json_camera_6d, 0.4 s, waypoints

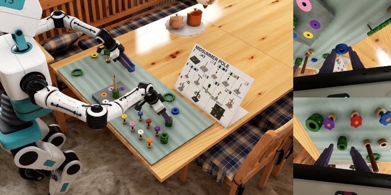R 101 97 1764, 42 53 74, -40 -62 67, 60. L -91 -177 1985, 57 60 56, -1 -68 73, 42. Base. Camera 1351, 0 -74 -68
{"right": {"position": [0.101, 0.097, 1.764], "rotation": [-0.815, 0.578, 0.043, -0.404, -0.620, 0.672], "gripper": 0.060}, "left": {"position": [-0.091, -0.177, 1.985], "rotation": [-0.825, 0.420, 0.379, -0.008, -0.679, 0.734], "gripper": 0.042}, "base": [0.000, 0.000, 0.000]}

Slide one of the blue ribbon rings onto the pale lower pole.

{"right": {"position": [0.101, 0.097, 1.764], "rotation": [-0.815, 0.578, 0.043, -0.404, -0.620, 0.673], "gripper": 0.060}, "left": {"position": [-0.151, -0.175, 1.847], "rotation": [-0.794, 0.245, 0.556, 0.291, -0.651, 0.701], "gripper": 0.036}, "base": [0.000, 0.000, 0.000]}
